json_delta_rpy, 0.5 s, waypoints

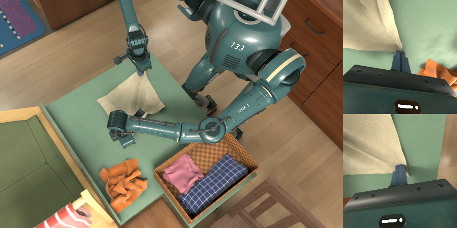R 348 -202 14, 0 5 -100, 0 -100 -5, 0. L 563 9 21, -9 -6 -99, 16 98 -7, 2. Base. Camera 734 437 1212, -28 -31 -91, -79 61 4

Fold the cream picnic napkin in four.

{"right": {"position": {"x": -0.9, "y": -0.7, "z": -2.0}, "rotation": {"roll": 0.0, "pitch": 0.3, "yaw": 0.0}}, "left": {"position": {"x": 2.4, "y": 3.7, "z": 5.0}, "rotation": {"roll": 0.5, "pitch": -0.5, "yaw": 0.5}, "grip": 0.19}}
